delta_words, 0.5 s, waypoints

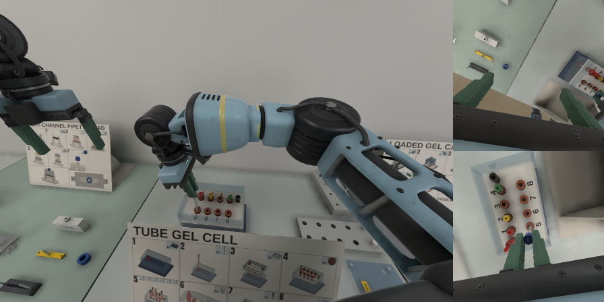R -97 351 279, 21 98 -2, -12 1 -99, 14. L -366 205 292, 0 100 0, 99 0 17, 110. Base. Camera 1405, 0 60 80, 100 0 0

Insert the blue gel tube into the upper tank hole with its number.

R down 64 away 1 tipaway 0 close 14 L right 0 B500500500
